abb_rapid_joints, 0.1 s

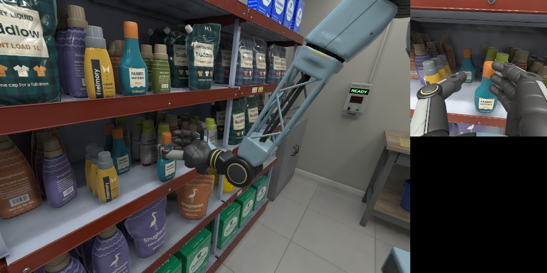R joints 11 27 6 131 1 -65 87, 811 -84 178, 99 -12 -4, -12 -99 0, 52, tips 0 -39 176, 30 36 178, 0 37 178, -30 37 178. Torso joints 542. Base. Camera 418 406 444, 44 -83 -35, -87 -49 6
MoveAbsJ [11.1,26.9,5.9,130.9,1.4,-65.2,87.0], vmax, fine, tool0;
g_MoveTo 52.2;
Set_thumb [0.0,-39.0,175.9];
Set_index [30.3,36.0,177.6];
Set_middle [0.0,36.5,177.7];
Set_ring [-30.3,36.6,178.2];
Set_torso [542.3];
Set_base [0.0,0.0,0.0];

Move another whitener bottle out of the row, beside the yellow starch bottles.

MoveAbsJ [6.1,27.8,7.6,128.1,12.0,-64.3,81.9], vmax, fine, tool0;
g_MoveTo 52.4;
Set_thumb [0.0,-38.7,176.1];
Set_index [30.3,35.2,177.5];
Set_middle [0.0,36.7,177.7];
Set_ring [-30.3,36.5,178.2];
